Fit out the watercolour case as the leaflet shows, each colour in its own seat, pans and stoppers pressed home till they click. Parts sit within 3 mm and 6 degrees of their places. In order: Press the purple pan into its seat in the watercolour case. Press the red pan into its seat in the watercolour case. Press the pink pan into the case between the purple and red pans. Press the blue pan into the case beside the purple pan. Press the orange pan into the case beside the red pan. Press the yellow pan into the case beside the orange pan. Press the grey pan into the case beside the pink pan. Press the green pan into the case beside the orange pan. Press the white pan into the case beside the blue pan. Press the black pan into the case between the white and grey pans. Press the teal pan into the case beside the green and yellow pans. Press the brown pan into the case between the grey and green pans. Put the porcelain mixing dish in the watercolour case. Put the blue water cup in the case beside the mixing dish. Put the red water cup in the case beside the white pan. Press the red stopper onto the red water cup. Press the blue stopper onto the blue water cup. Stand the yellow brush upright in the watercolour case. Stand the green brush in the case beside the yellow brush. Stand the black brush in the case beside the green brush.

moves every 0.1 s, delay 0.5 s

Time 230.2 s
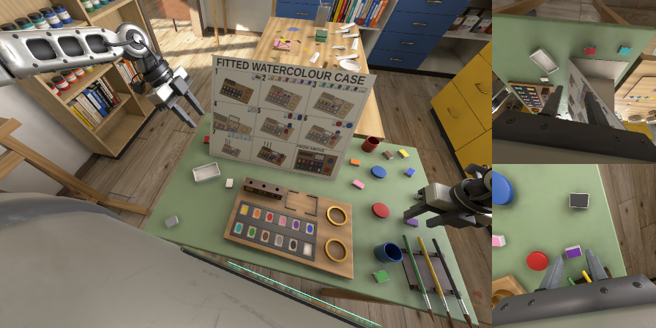C556 R615625284500600500590500457042e628532224 L467598352548587490532493594042e395535303 E520556

L501518500
L500510500
L500505499
hold
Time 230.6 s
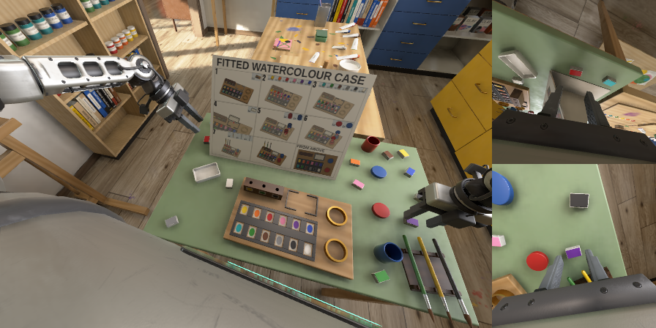C556 R615625284500600500590500457042e628532224 L464615361554584496507500600042e399542306 E520556

hold
hold
hold
hold
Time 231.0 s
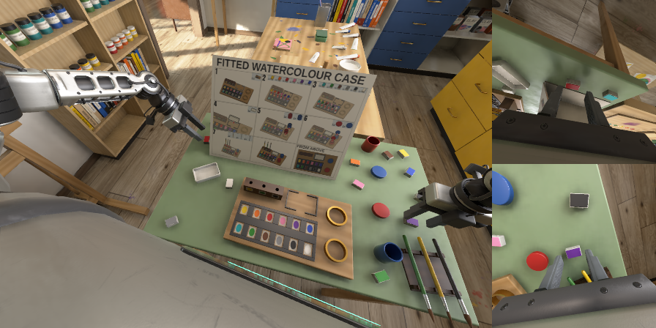C556 R615625284500600500590500457042e628532224 L464624361554584497505500600042e401545307 E520556

R500507500500498500500
R500512501500495500500
R500512501
R500508500
R500504500
R500501500500500500460
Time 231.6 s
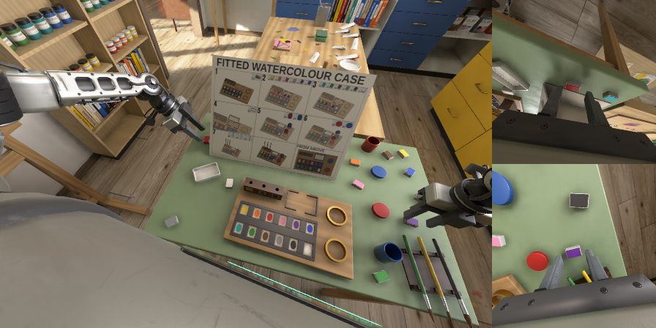C556 R615625284500600500591500457042e628532224 L464624361554584497505500600042e401545307 E520556

R500500500500500500460
R500500500500500500467
hold
hold
